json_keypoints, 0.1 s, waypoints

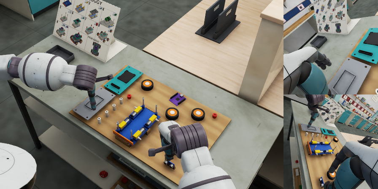R 642 -237 990, 0 2 -100, 69 72 2, 13, tips 22 34 153, 23 82 155, 9 54 93. L 742 252 861, 1 0 -100, -46 -89 0, 118, tips 22 11 153, 34 -127 154, 9 -127 155. Base. Camera 111 -545 1905, 54 42 -72, 61 -79 0
{"right": {"points": [641.3, -239.2, 1109.7, 630.4, -249.2, 989.5, 653.3, -225.2, 990.0], "thumb": [21.5, 34.3, 153.1], "index": [22.9, 81.8, 154.8], "middle": [8.8, 53.9, 92.7]}, "left": {"points": [741.5, 251.8, 980.7, 710.7, 190.6, 860.5, 774.0, 313.0, 861.0], "thumb": [21.5, 11.1, 152.7], "index": [33.6, -126.8, 154.4], "middle": [8.8, -127.3, 154.7]}, "base": [0.0, 0.0, 0.000]}

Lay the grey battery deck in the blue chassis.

{"right": {"points": [634.9, -251.8, 1107.8, 622.8, -262.3, 987.7, 646.1, -238.6, 987.8], "thumb": [21.7, 34.5, 153.1], "index": [22.7, 81.7, 154.7], "middle": [8.8, 54.0, 92.9]}, "left": {"points": [767.1, 250.6, 945.7, 765.7, 183.3, 824.8, 769.0, 321.0, 826.7], "thumb": [21.6, 11.0, 152.5], "middle": [8.8, -127.0, 155.0]}, "base": [0.1, -0.4, 0.001]}
